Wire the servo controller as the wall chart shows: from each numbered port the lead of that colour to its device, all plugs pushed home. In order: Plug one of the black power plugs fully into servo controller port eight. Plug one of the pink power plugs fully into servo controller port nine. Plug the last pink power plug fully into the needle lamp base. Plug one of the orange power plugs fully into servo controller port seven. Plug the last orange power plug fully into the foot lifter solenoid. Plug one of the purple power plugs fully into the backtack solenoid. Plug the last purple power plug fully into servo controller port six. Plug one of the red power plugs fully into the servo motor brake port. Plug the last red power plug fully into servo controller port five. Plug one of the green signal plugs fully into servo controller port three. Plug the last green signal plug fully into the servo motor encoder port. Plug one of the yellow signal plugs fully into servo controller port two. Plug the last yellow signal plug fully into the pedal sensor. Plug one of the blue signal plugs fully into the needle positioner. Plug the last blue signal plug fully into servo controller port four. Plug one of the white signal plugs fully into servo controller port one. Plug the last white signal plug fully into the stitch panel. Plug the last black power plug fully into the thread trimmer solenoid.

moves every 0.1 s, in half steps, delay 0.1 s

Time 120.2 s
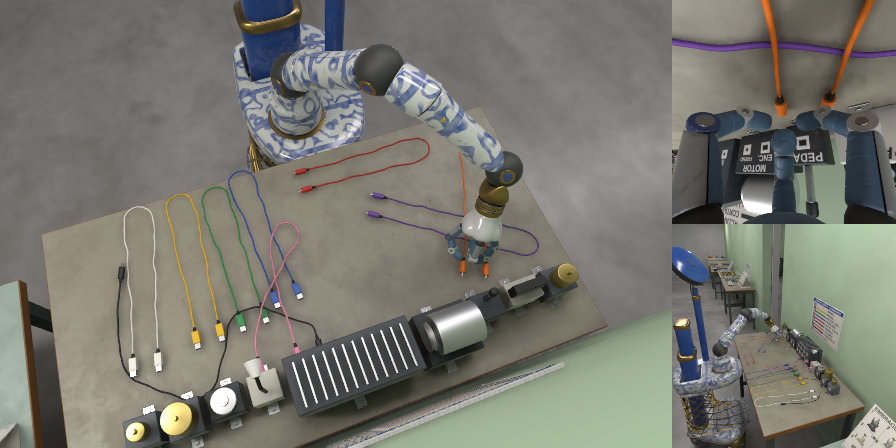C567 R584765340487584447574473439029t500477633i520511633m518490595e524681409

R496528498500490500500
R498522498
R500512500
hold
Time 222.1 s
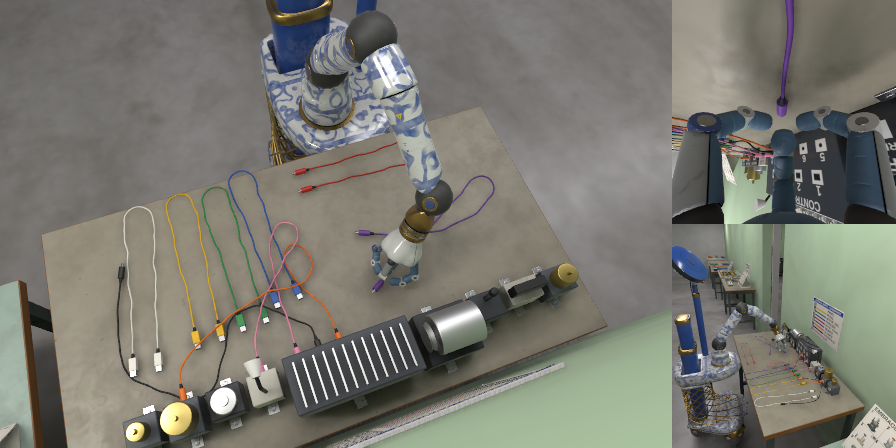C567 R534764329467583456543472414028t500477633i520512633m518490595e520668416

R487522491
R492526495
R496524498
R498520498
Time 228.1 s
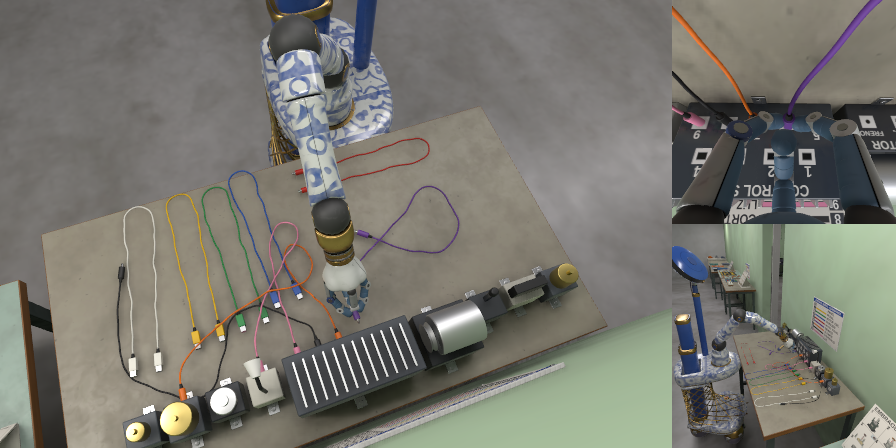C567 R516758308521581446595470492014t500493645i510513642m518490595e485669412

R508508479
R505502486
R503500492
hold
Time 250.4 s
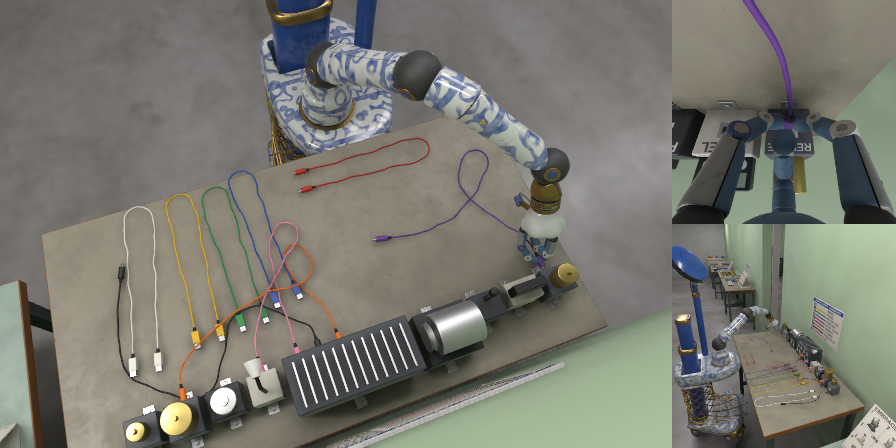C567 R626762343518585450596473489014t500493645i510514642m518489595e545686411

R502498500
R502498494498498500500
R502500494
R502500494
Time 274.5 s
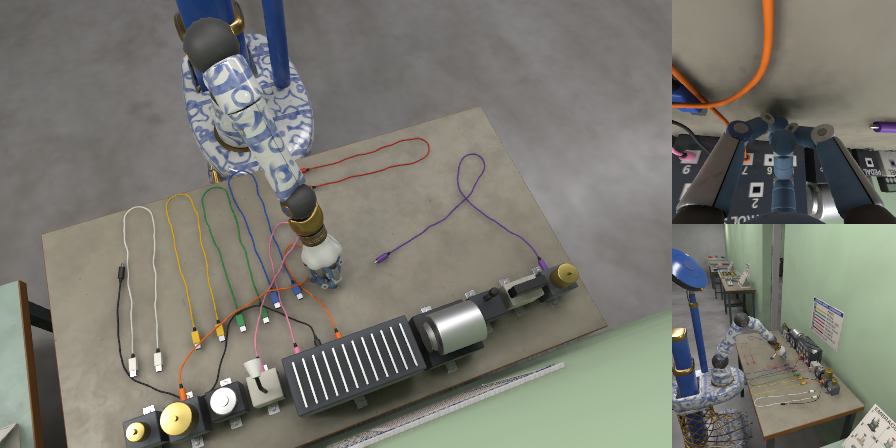C567 R507769328532584456595474519007t500497640i490497628m517489596e449662403

Rt500488494i523511506m476515528
Rt500485496i525511506m469518526
Rt500488497i515507500m475515513
hold
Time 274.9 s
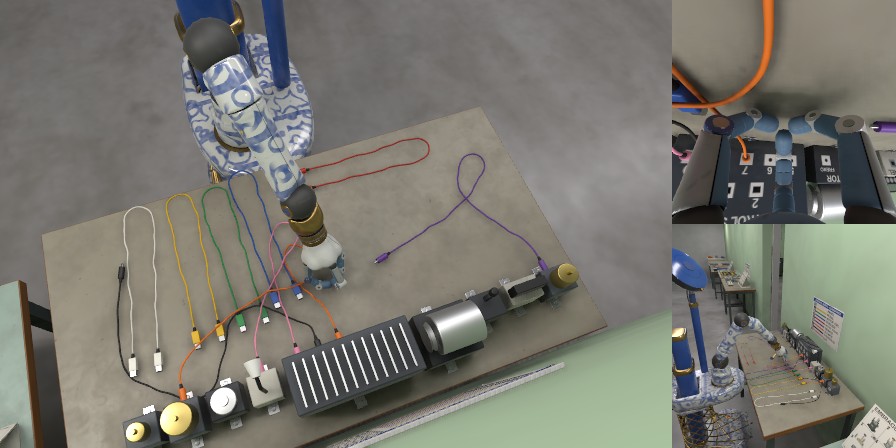C567 R507769328532584456595474519013t500482634i514508633m492504629e449662403

hold
Ri502501500
hold
R500498500
R500488500
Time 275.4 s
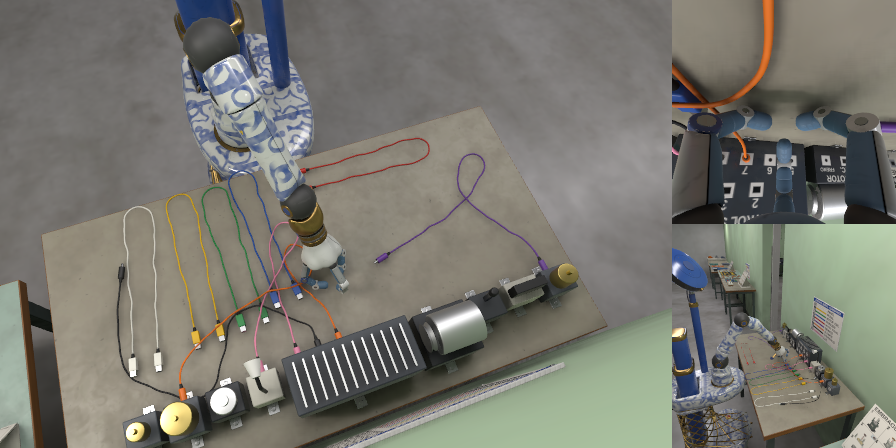C567 R507769328532584456595474519030t500477633i520512633m480512633e449662403

R500476500
R500466500
R500464500
R500476500
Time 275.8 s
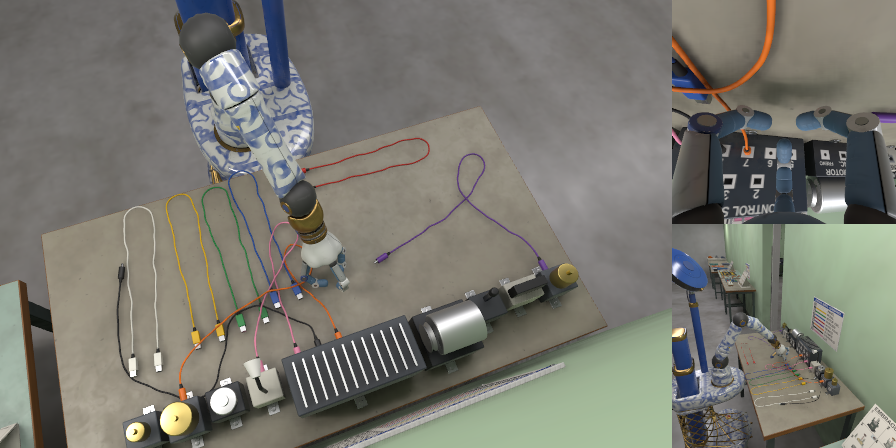C567 R507765328532584456595474519030t500477633i520512633m480512633e447661405

R500490500
hold
R500500500
R502500502
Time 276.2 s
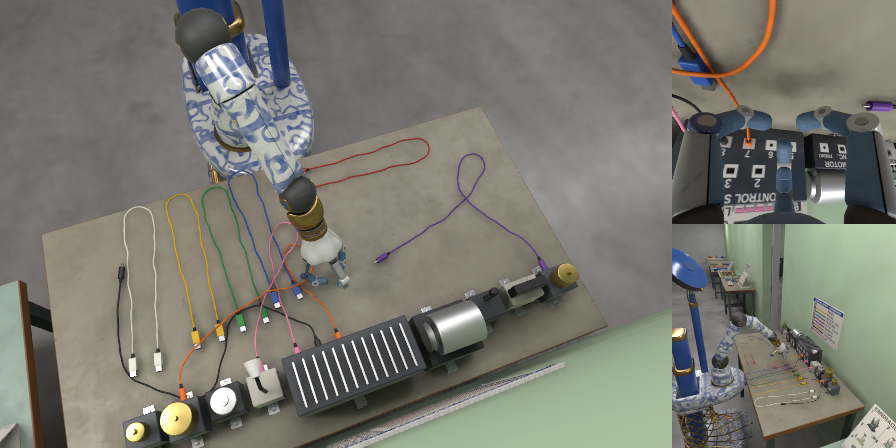C567 R507762328532584456595474519030t500477633i520512633m480512633e446660407

R505496510500506500500
R507490519500516500500
R516488525500526500500
R524488522500532500500
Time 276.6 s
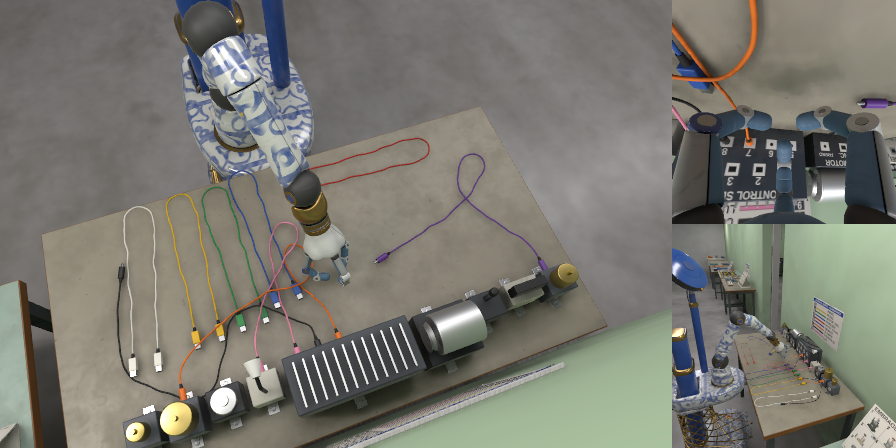C567 R508761330530584454595473514030t500477633i520512633m480512633e449659410

R527490518500534500500
R527490516500536500500
R527492516500538498500
R527496516500538500500
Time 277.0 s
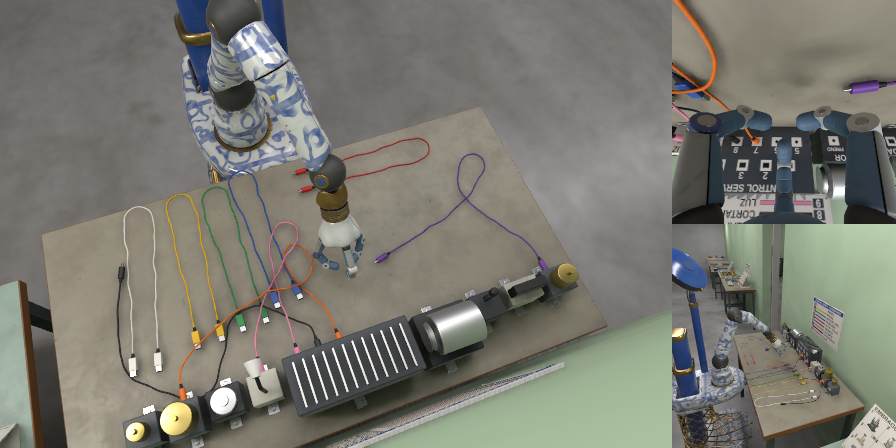C567 R513758335517584448595473487030t500477633i520512633m480512633e458658416

R529496514498536500500
R529496514498536500500
R527496514500536500500
R527498514500536500500
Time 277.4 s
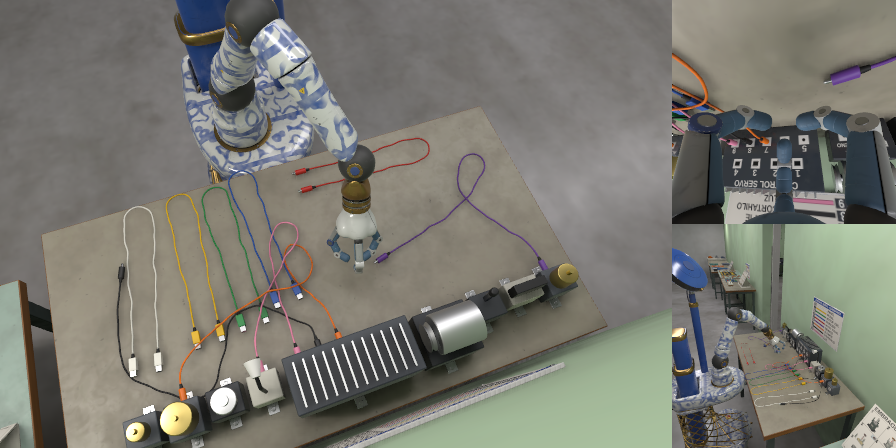C567 R519758338502583445588473462030t500477633i520512633m480512633e466660418

R529500514500536500500
R529500512500536500500
R527500512500536500500
R527500512500536500500
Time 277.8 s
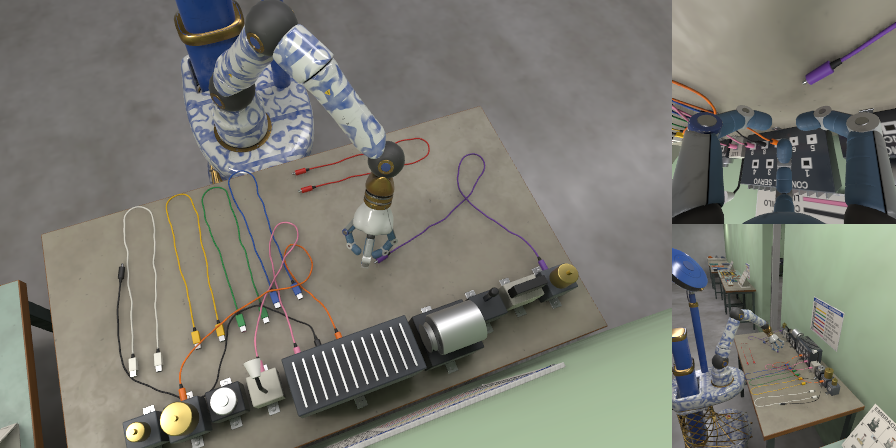C567 R524758340487584447575473440030t500477633i520512633m480512633e474663416

R527502512500536500500
R527504512500536500500
R527504510498534500500
R527506510498534500500
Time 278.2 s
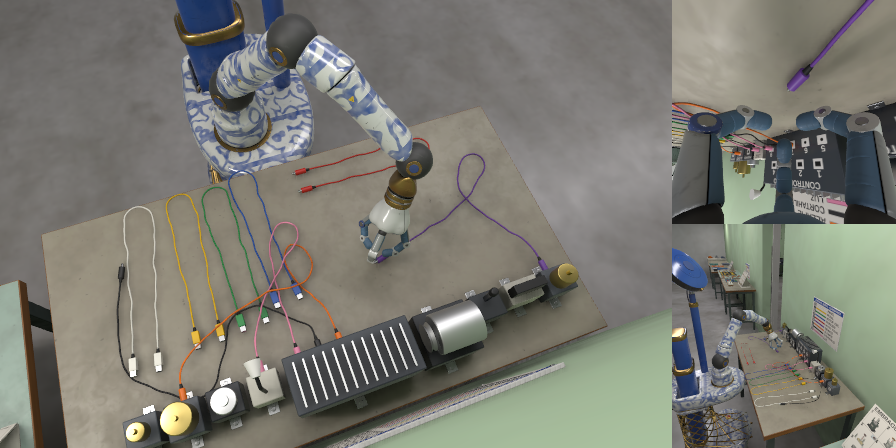C567 R530758343474584452556473422030t500477633i520512633m480512633e484669414

R525508510500536500500
R525510510500536498500
R523514508500534498500
R521518506500532500500
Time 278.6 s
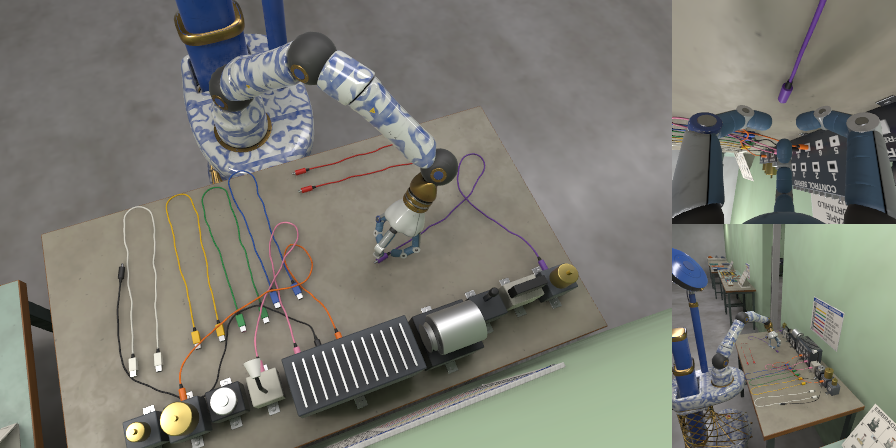C567 R535760346463584460534472410030t500477633i520512633m480512633e493677412

R512524503500526500500
R504526500500516500500
R498516498500508500500
hold
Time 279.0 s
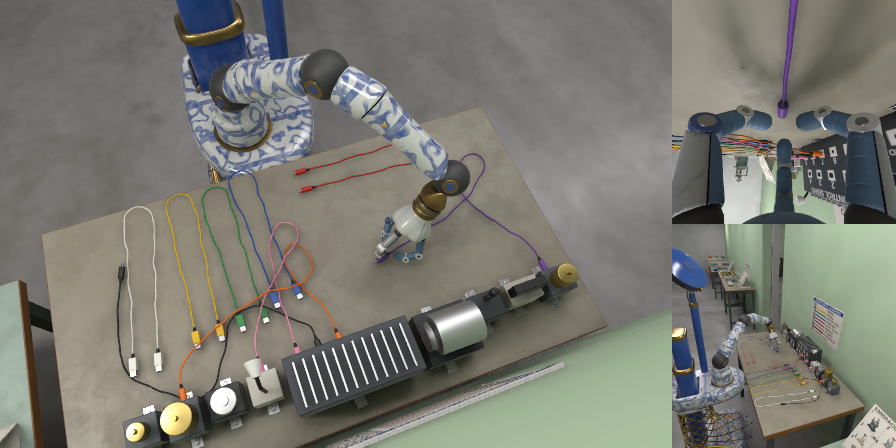C567 R537765347456584467519472406030t500477633i520512633m480512633e499685409

hold
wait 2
Rm510494503
Rm511493503
Rm518489485
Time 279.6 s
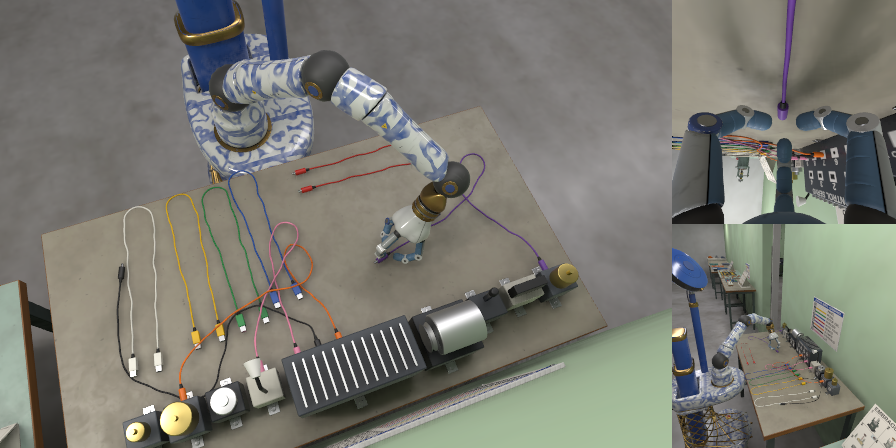C567 R537765346456584467519472406029t500477633i520512633m482511634e499685408

Rm519489483
Rm517490482
Rm513492480
Rm512493479
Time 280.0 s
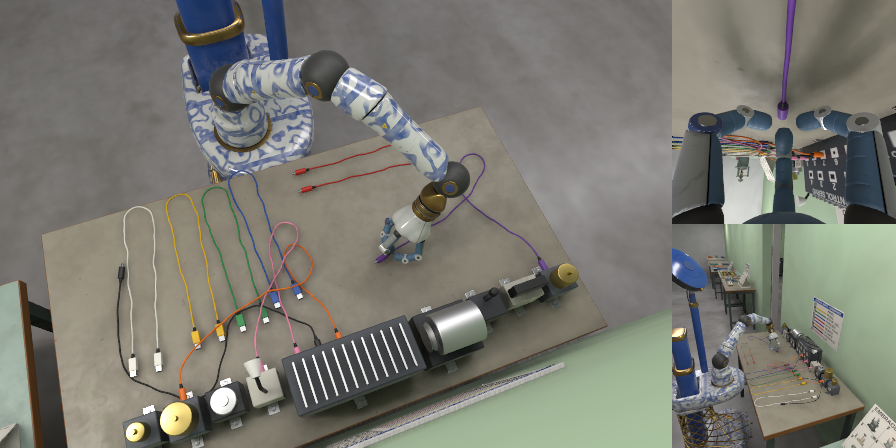C567 R537765346456584467519472406016t500477633i520512633m501499622e499685408

Rm510494482
hold
Rm503498494
hold
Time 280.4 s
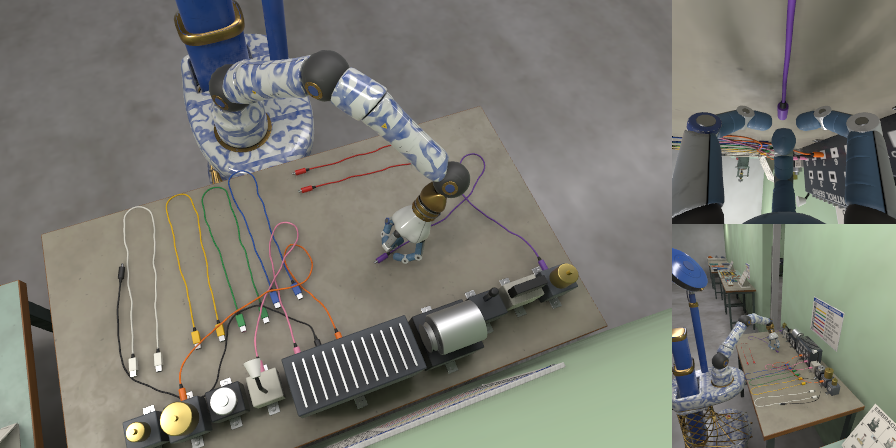C567 R537765346456584467519472406027t500477633i520512633m516491599e499685408

hold
R492504495
R483512491
R483518493500498500500
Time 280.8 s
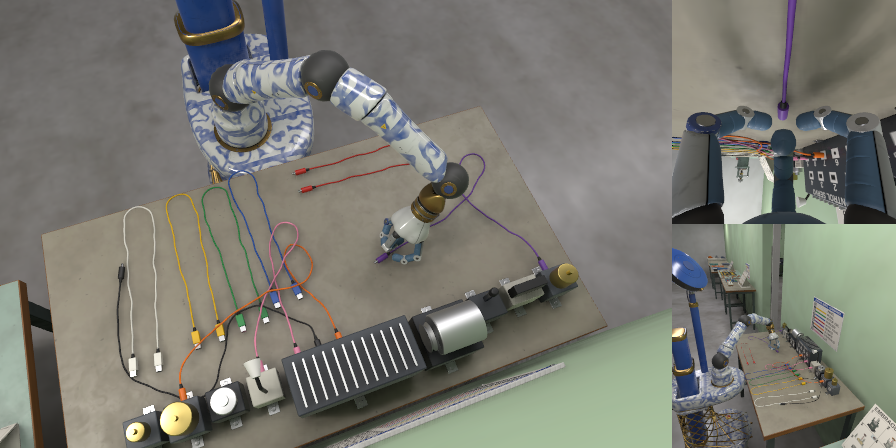C567 R536766346456584467519472406029t500477633i520512633m517489595e499685408

R488522497
R494520498
R498516498
R500510500
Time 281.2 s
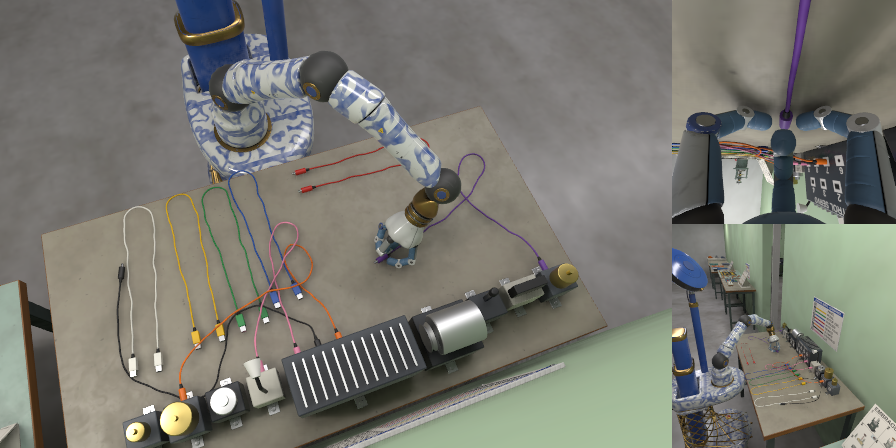C567 R533770345456583467519472406029t500477633i520512633m517489595e499685408

hold
hold
Rt500501505i490494503
Rt500516507i489493503
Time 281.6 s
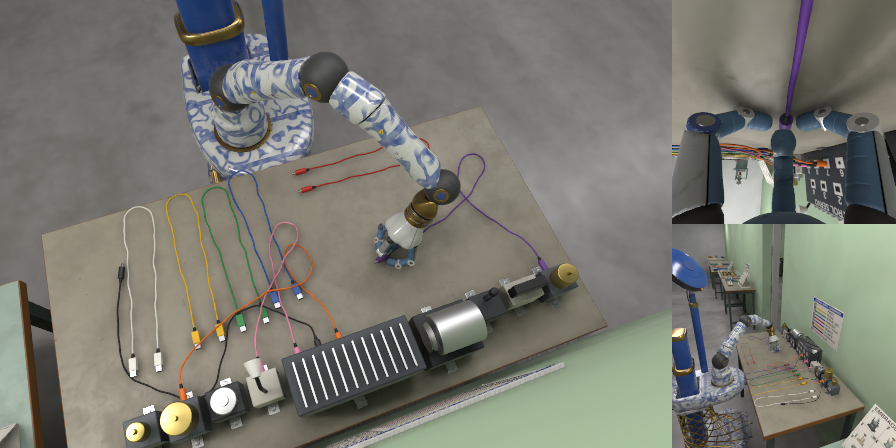C567 R533771345456584467519472406028t500477632i519512633m517489595e499685408

hold
hold
Rt500504501i495493498
Rt500502500i495492496
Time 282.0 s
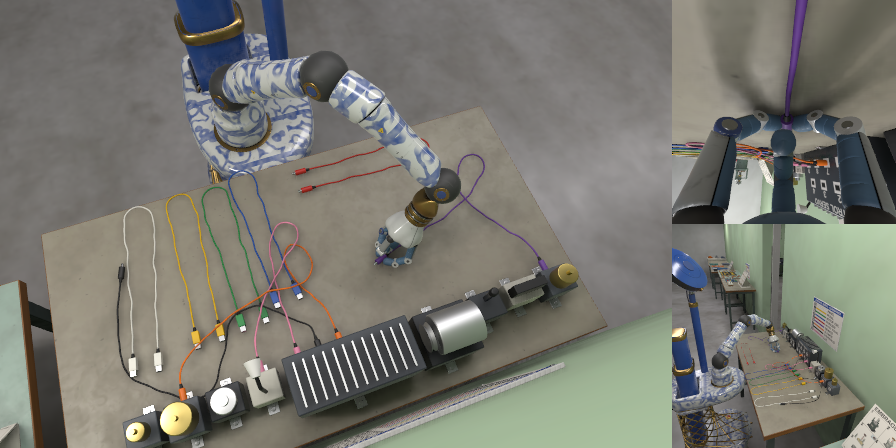C567 R534770345456584467519473406016t500490640i512511638m518489595e499685408

hold
Ri495492496
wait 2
Rt500515499i487489497
Rt500516498i486489496
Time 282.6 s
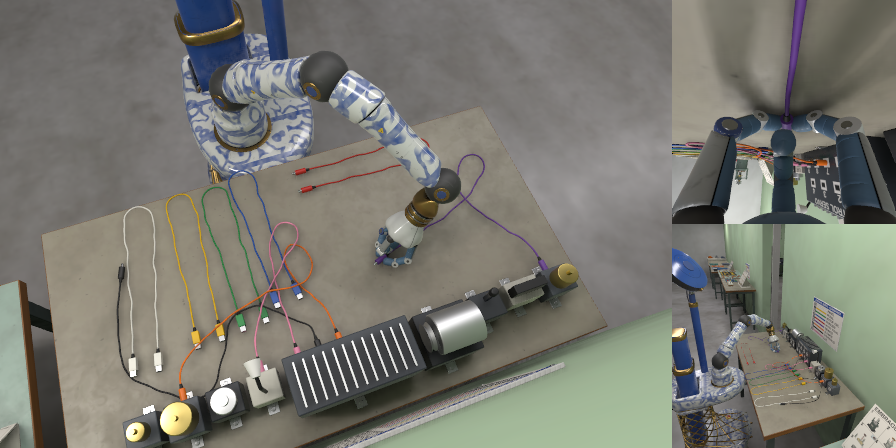C567 R534770345456584467519473406015t500490640i512511638m518489595e499685408

Ri487487494
Rt500511496i488482491
Ri488480490
hold
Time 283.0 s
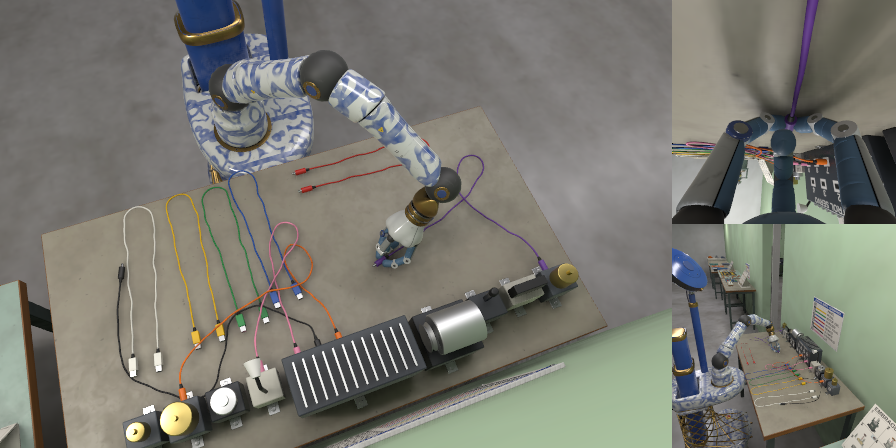C567 R534770345457584466519472406013t500495644i510515642m517489595e499685408

hold
hold
hold
R500498498
R504488500
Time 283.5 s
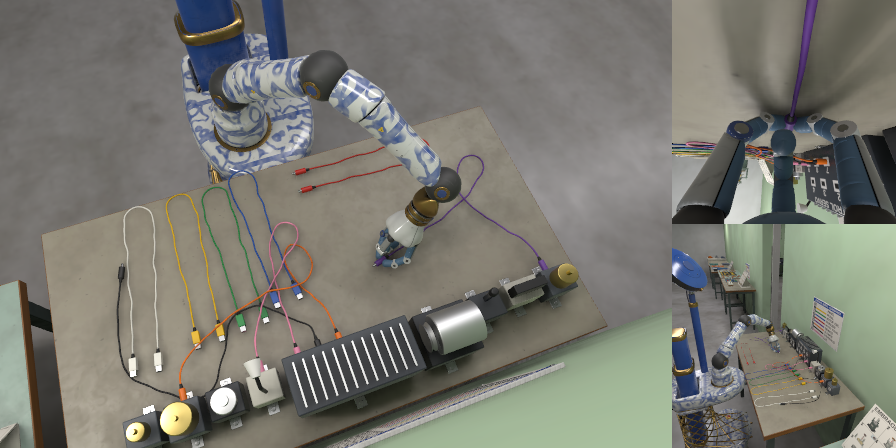C567 R534769345457584466519472406013t500495644i510515642m518489595e499685408

R517474511
R526460520t500512493
R515440513500496500500
R494426496500490500500
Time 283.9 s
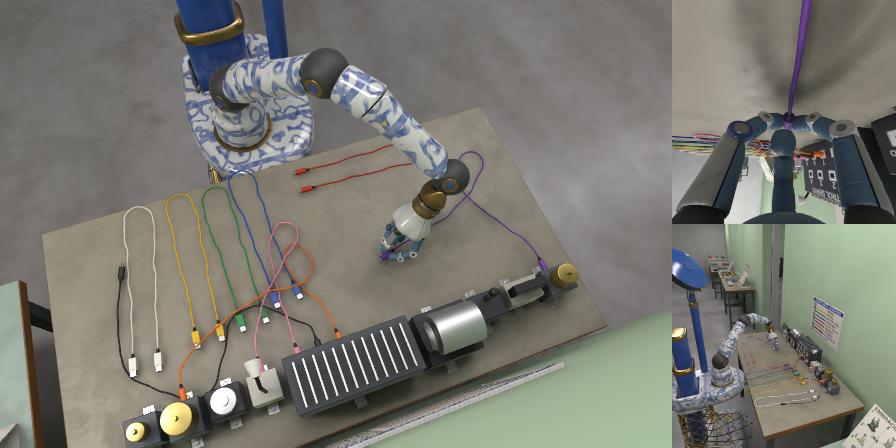C567 R537763348457584466520472406014t500493646i510513642m518489595e499684409

R472420478500480500500
R457426465500470502500
R451444460500466502500
R449460460500464500500
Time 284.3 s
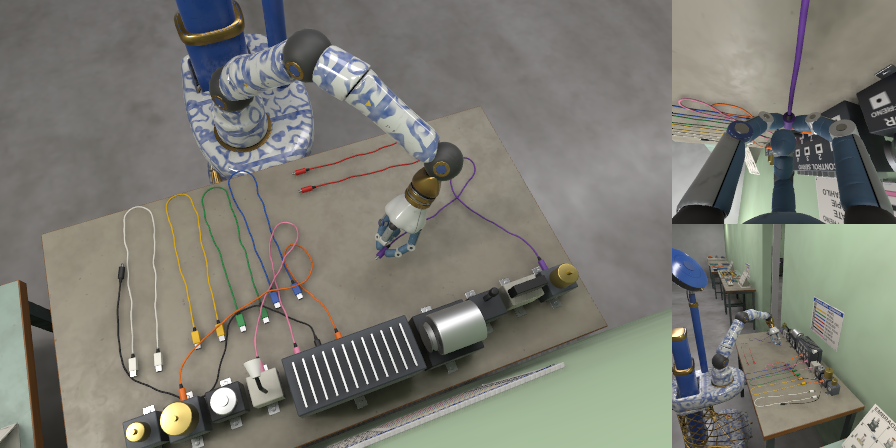C567 R531747342463584459536472411014t500493646i510513642m518489595e491675412

R451472460500462500500
R451478458498462500500
R453482457498464502500
R455486457500464502500
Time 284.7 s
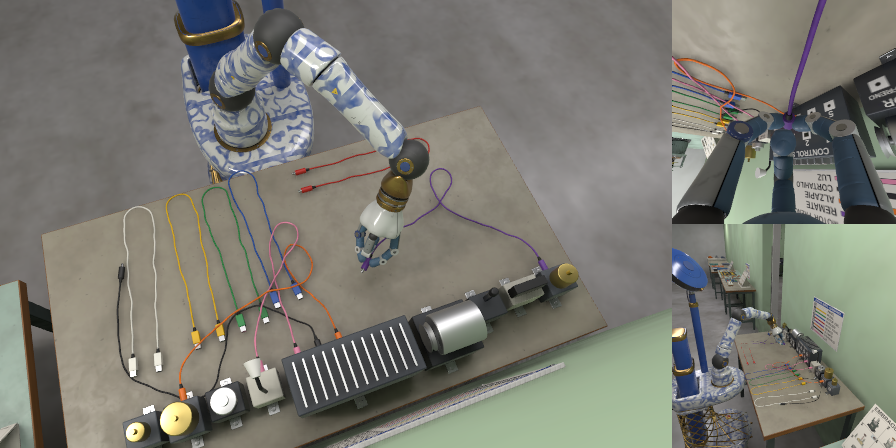C567 R521742333475583450559472424014t500493646i510513642m517489595e478666414

R457490457500464500500
R457492457500464500500
R459494459500462500500
R463496459500462500500
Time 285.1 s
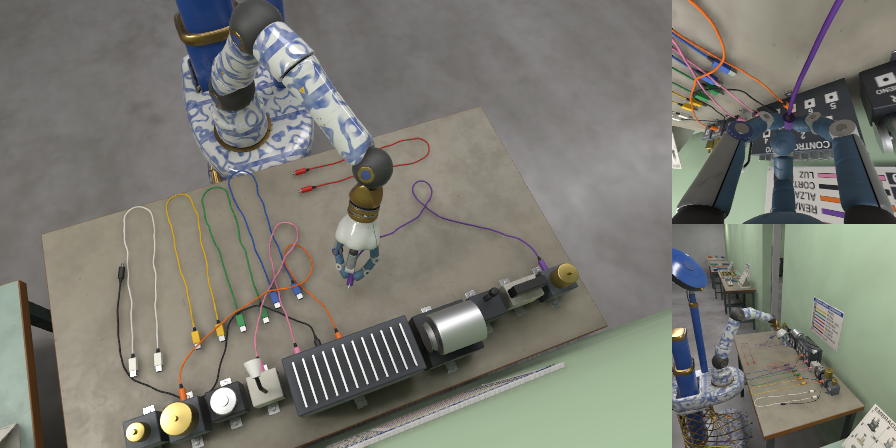C567 R512740324489583446577473443014t500493646i510513642m517489595e468661415

R467500460500464500500
R475502462500464500500
R481506467500462500500
R492510475500462500500
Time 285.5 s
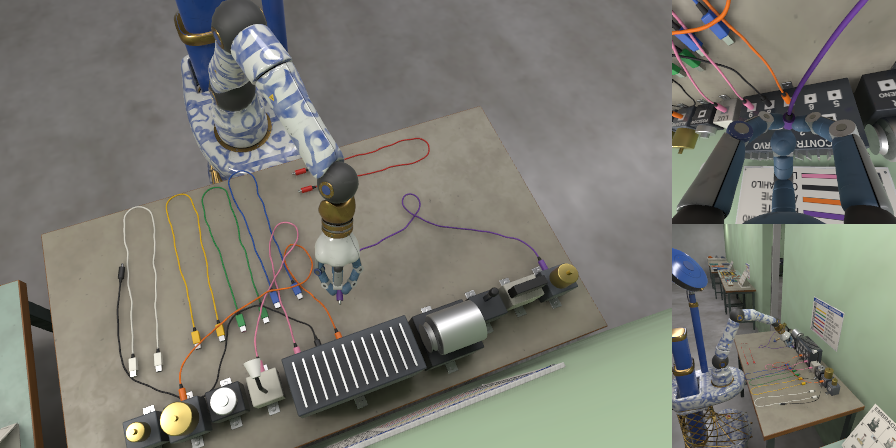C567 R507740316502583445589473462014t500493646i510513642m517489595e461660413

R513516487500462500500
R530520500500464500500
R533518508500474500500
R527512510500486500500
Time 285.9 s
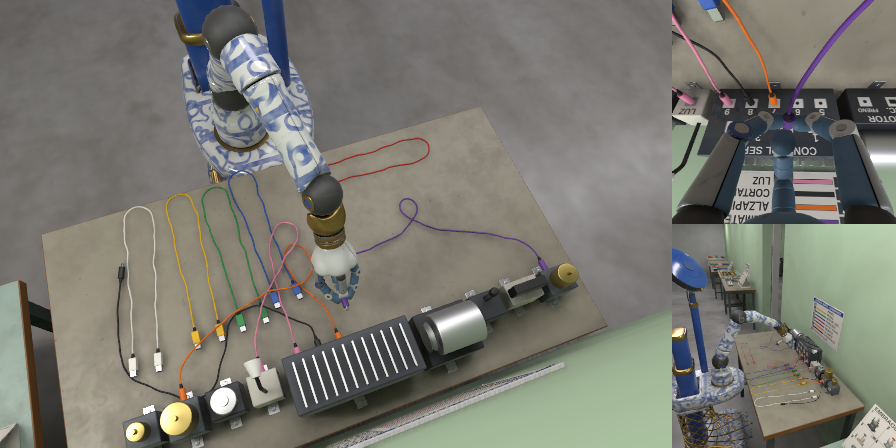C567 R509743313517583447596473488014t500493646i510513642m517489595e457660409

R515506507
hold
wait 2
R500500502
hold
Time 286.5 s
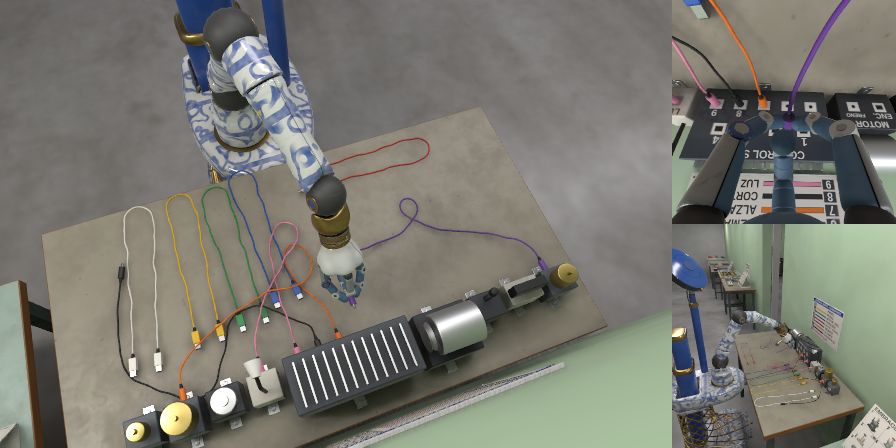C567 R513745314520583449596473494014t500493646i510513642m517489595e457661408

hold
hold
R505520492498502498500
R509540483498504496500
R510556477498506496500
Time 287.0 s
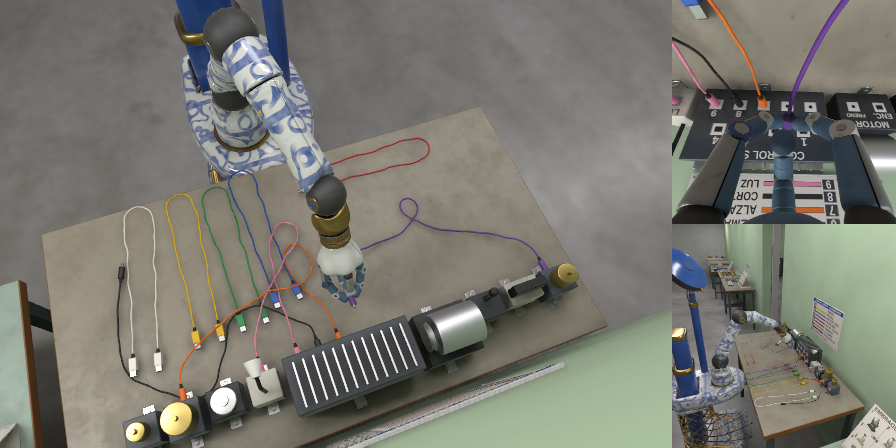C567 R513746314520583448596473493014t500493646i510513642m517489595e458661408

R510558477
R512552475498504498500
R510538473
R510520475
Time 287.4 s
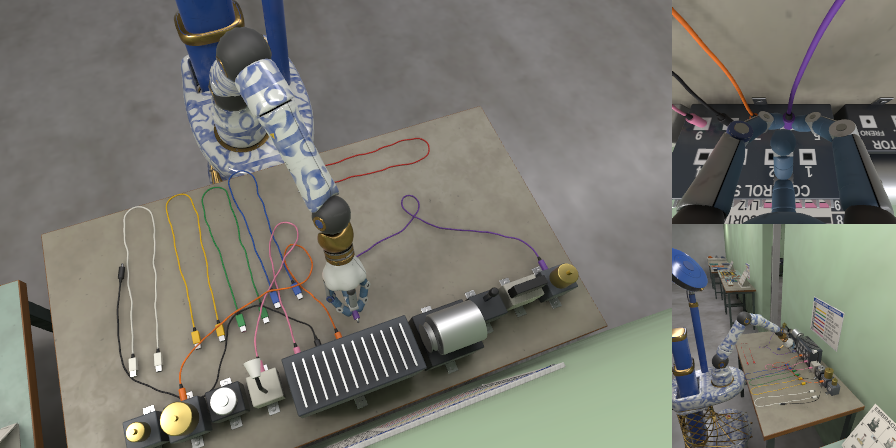C567 R516757310520582447595471491014t500493646i510513642m518489595e463666401

R506508477
R505502484
R503498492
R502498496
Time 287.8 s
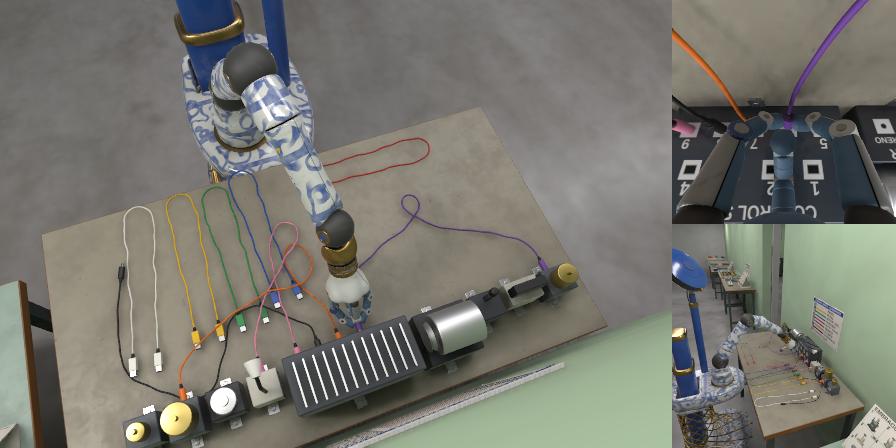C567 R518761304520582446595471490014t500493646i510513642m517489595e465669397

hold
hold
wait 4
R502498498
R504498494
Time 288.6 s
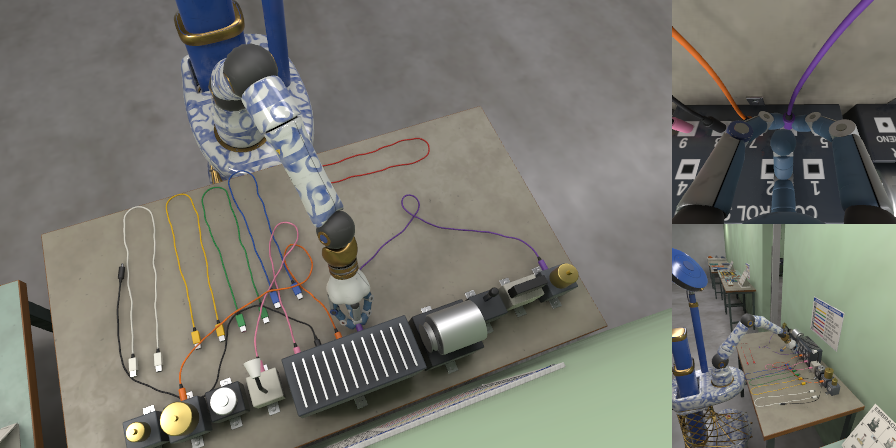C567 R518761303520582446595470490014t500493646i510513642m518489595e466670397

R504500494
R504500494
R505498490
R507498485
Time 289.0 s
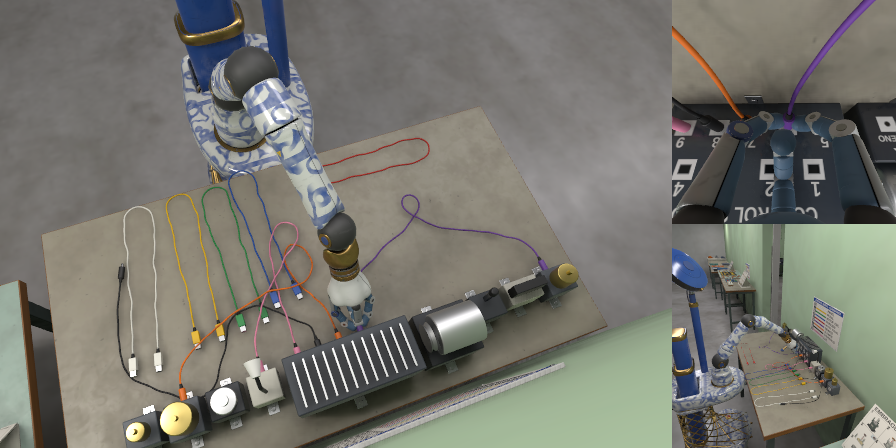C567 R518761302520582446595471490014t500493646i510513642m518489595e466670396

hold
hold
hold
Rt500483502i514507500
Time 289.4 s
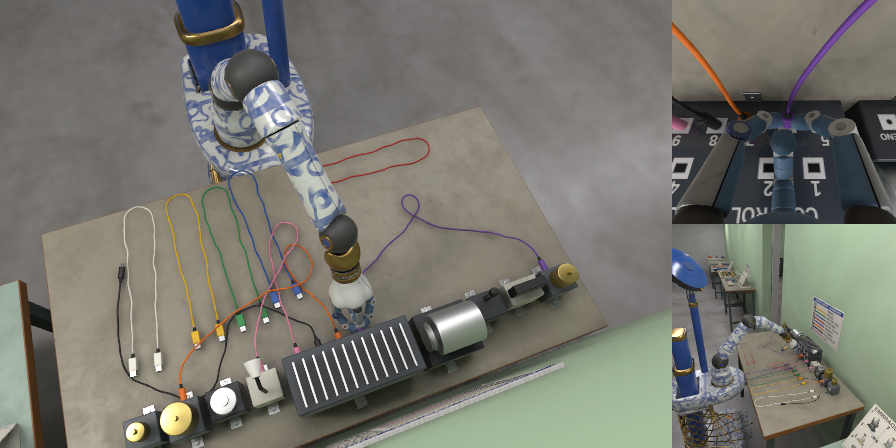C567 R519760301520582446595471490014t500492646i511511642m518489595e466671395

Rt500481501i517506501
Rt500481500i518506501
Rt500498497i511504503
Rt500513494i501500503
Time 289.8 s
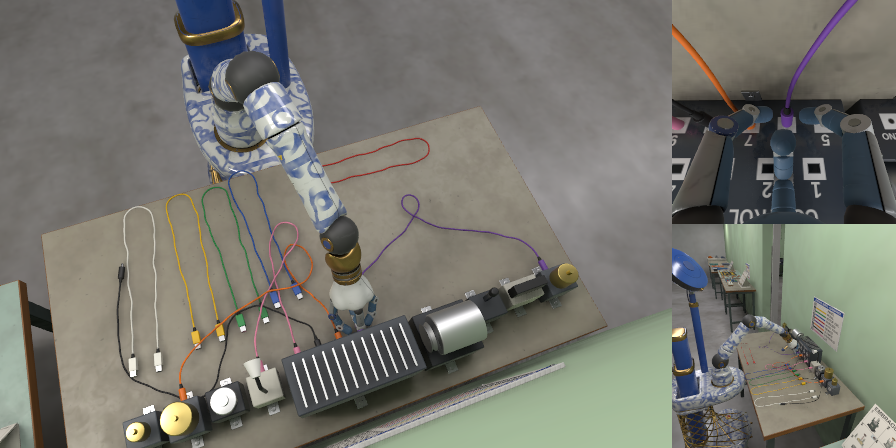C567 R519761301520582446595470490032t500476647i523515643m518489595e466671394

Rt500520491i497499502
Rt500513495i495498501
Rt500503500i497498501
hold
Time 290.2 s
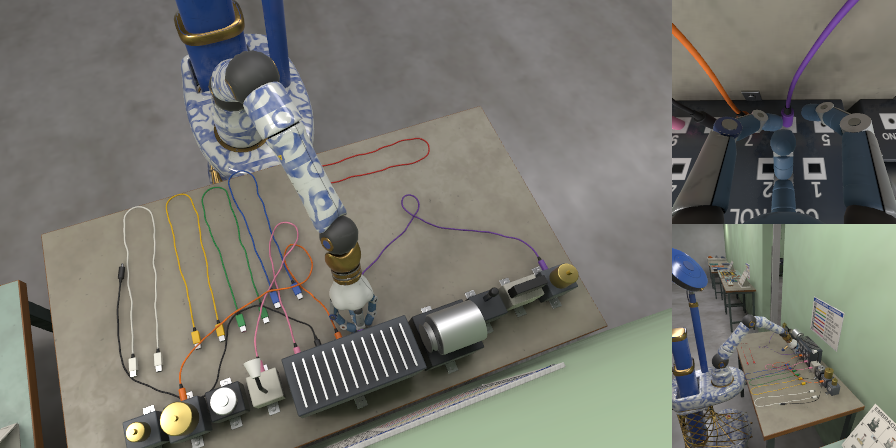C567 R519761301520582446595470490024t500491639i526516646m518489595e466671394

Rt500497503
hold
hold
R499502508502500502500
R495504516504498504500
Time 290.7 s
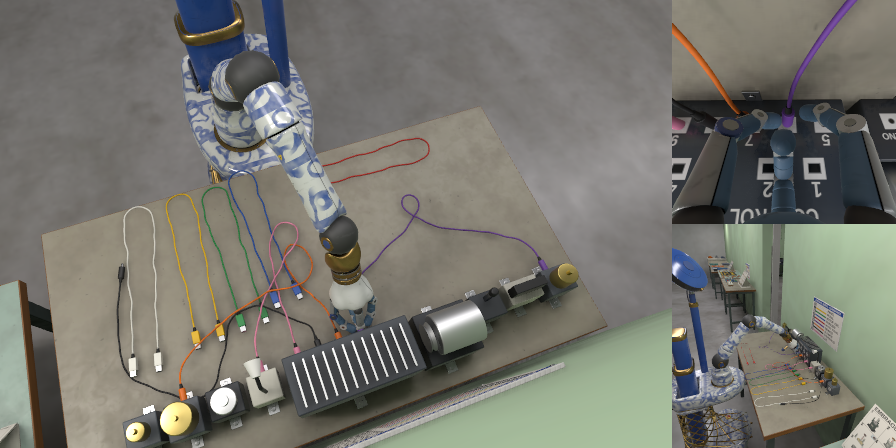C567 R519761301520582446595471490025t500488642i525514647m517489595e466671395

R495504518504498502500
R495504516504500502500
R499502510
hold
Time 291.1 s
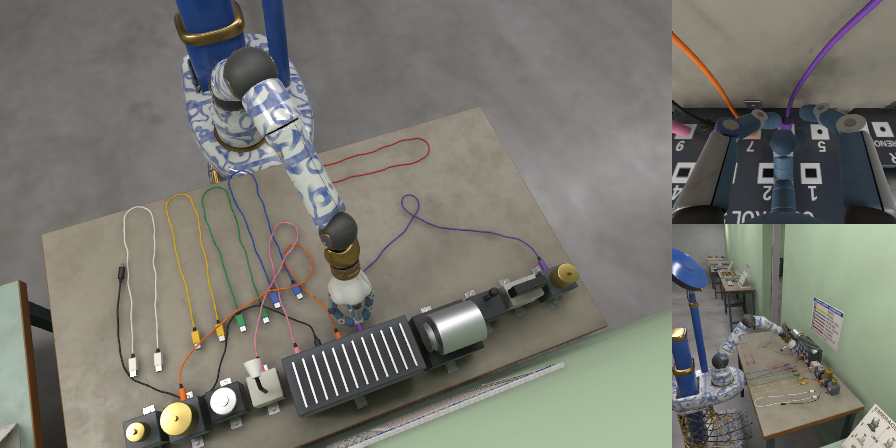C567 R518762305518584449596473490025t500488642i525514647m518489595e466670396

hold
hold
Rt500507500i488493502
Ri483490497
Ri481489495
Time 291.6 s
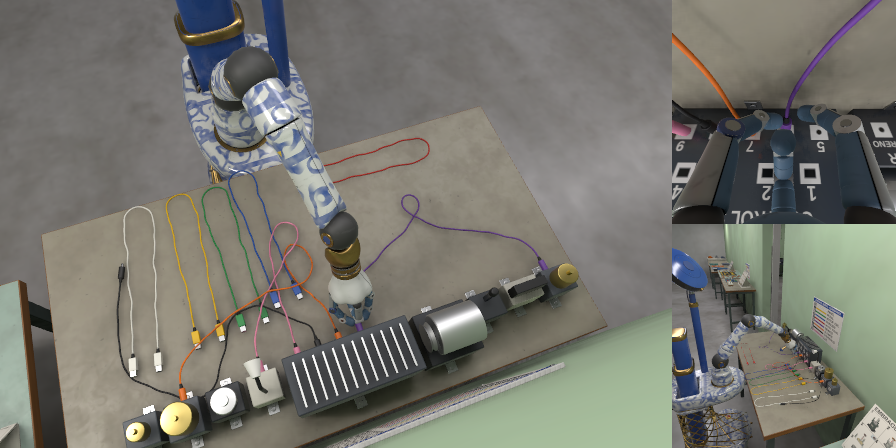C567 R518762305518584449596473490019t500491643i520512648m518489595e466670396

Rt500507496i483490492
Rt500510492i479488488
Ri478487484
Rt500509492i478486483
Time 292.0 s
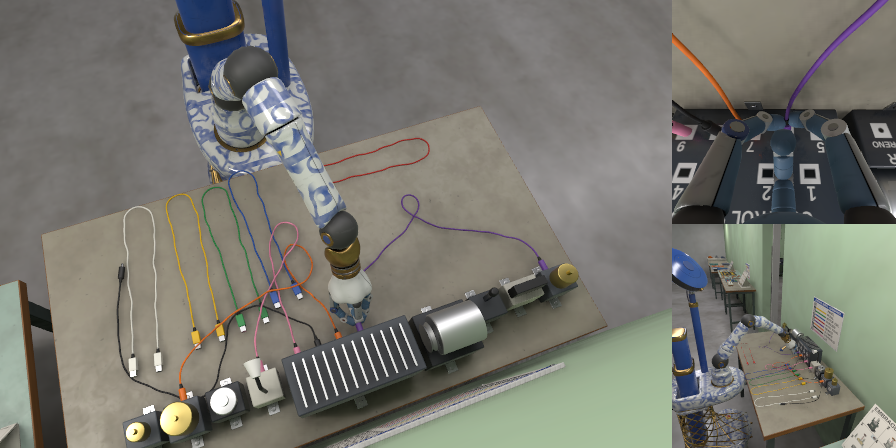C567 R518762305518584449596473489011t500493642i511507646m518489595e466670396

Rt500511491
Rt500513490
Rt500516488
hold
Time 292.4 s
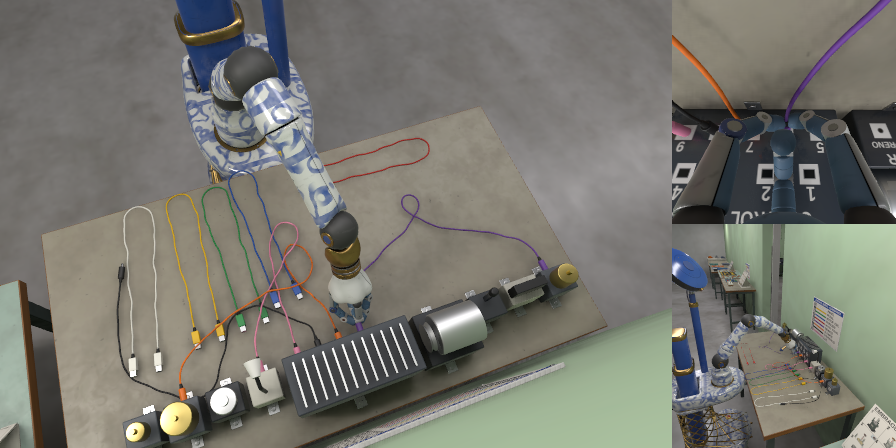C567 R518762305518584449596473490010t500493641i509507645m518489595e466670396

hold
R500496496
R500494494
R501494492
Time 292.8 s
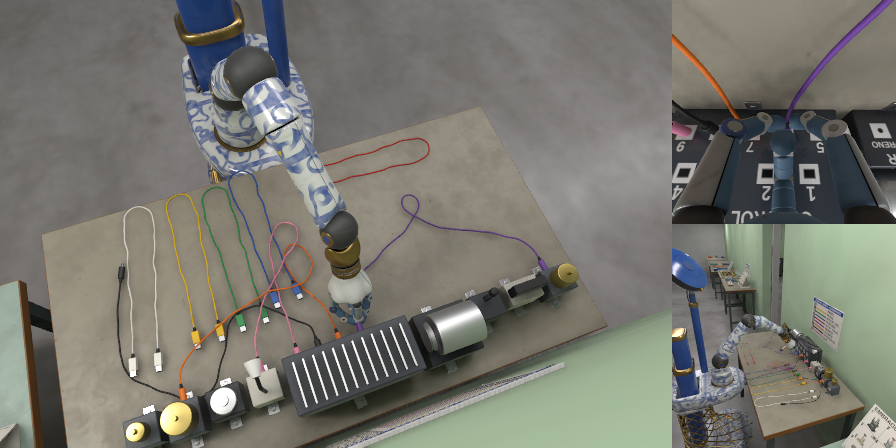C567 R518762305518584449596473490010t500494640i509508645m518489595e466670396

R503496490
hold
hold
hold
R501500492
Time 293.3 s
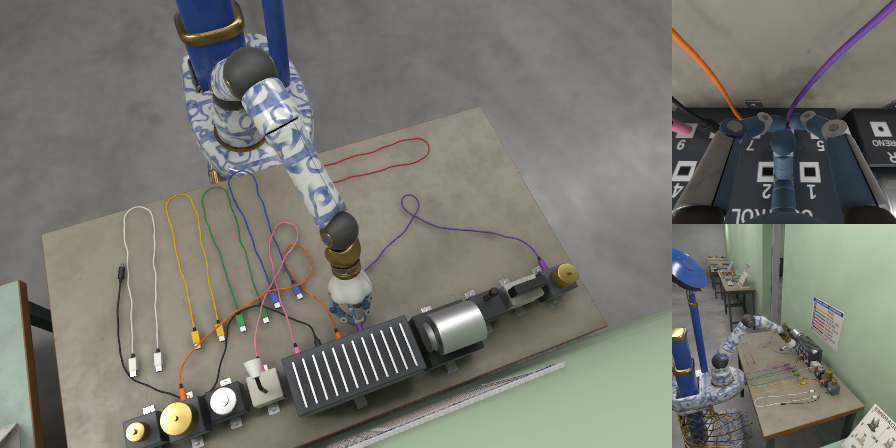C567 R518761305518584449596473489010t500494640i509508645m518489595e465670395

R501502490
R501502488
R505500486
R507498485
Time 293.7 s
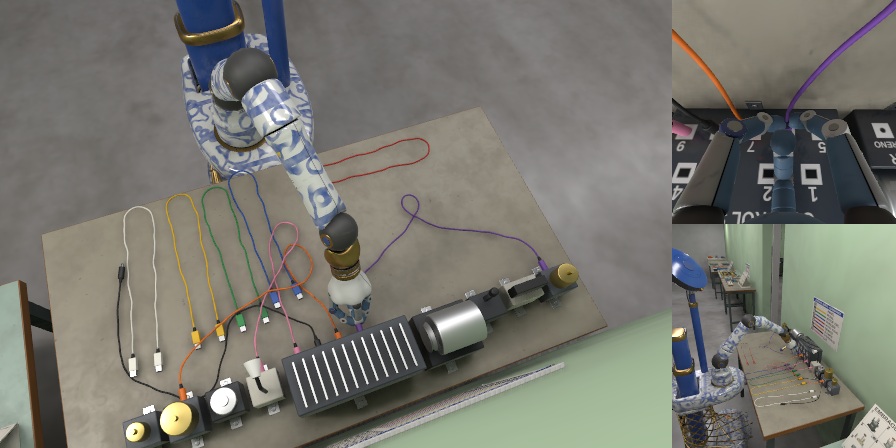C567 R518762304518584449596473489010t500494640i510508645m517489595e465671395

R509498483
R507498485
hold
R505498488
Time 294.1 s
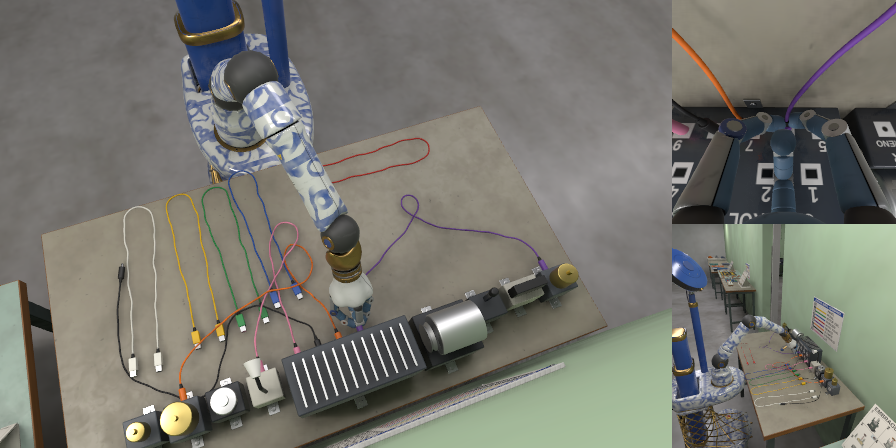C567 R519762303518584450596473489010t500493640i510507645m518489595e466671394

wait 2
Rt500483500i510506499
Rt500482500i512506498
Rt500482500i511507498
Ri514509499
Rt500501501i512507502
